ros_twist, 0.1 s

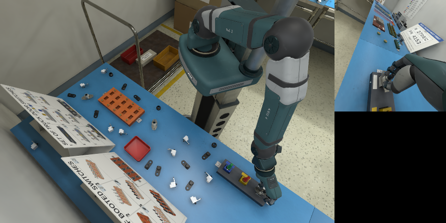R -8 569 56, -6 3 -100, -2 100 3, 15, tips 15 31 124, 24 62 126, 5 61 125. Base. Camera 415 581 870, -18 -50 -85, -95 30 2

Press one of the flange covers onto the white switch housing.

twist: {linear: {x: 0.000, y: 0.000, z: 0.000}, angular: {x: 0.00, y: 0.00, z: 0.00}}
gripper: {position: 0.003}
thumb: {thumb_x: 0.000, thumb_y: -0.061, thumb_z: 0.011}
index: {index_x: 0.010, index_y: 0.041, index_z: 0.011}
middle: {middle_x: 0.000, middle_y: 0.030, middle_z: 0.010}
cmd_vel: {linear: {x: 0.000, y: 0.000}, angular: {z: 0.00}}
